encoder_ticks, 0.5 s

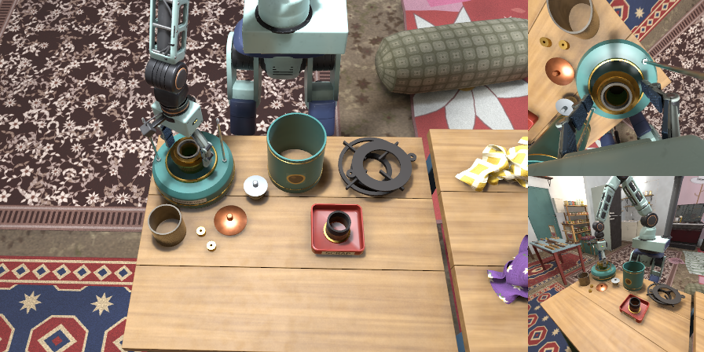R joints 45 34 12 121 -16 27 8, 366 -234 125, 0 0 -100, -49 -87 0, 105. Torso joints 388. Base. Camera 1042 11 1134, -51 -4 -86, -4 100 -3
2564,2434,2189,3423,1868,2353,2142,105,388,0,0,2048

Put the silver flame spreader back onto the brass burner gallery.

2571,2413,2198,3425,1877,2372,2134,112,389,0,0,2048
